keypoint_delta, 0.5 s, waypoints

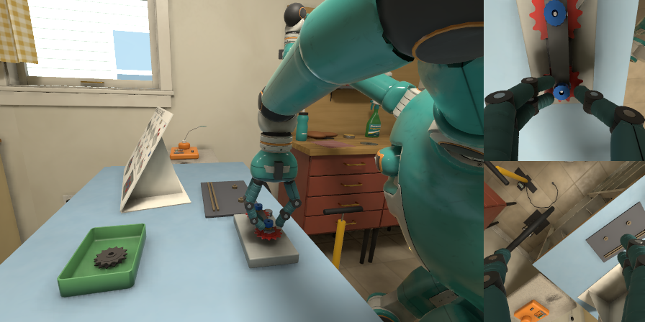R 167 -24 905, 0 100 0, -42 0 -91, 126, tips 0 -75 146, 12 74 147, -12 74 147. L 64 244 452, -1 100 1, 100 1 8, 22, tips 0 20 145, 12 -19 146, -12 -20 146. Base. Camera 318, 1 26 97, 100 -3 0

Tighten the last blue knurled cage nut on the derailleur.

R500500500500500500500500500 L498500502469499534530500469t500500500i500501500m500501500 B500500500
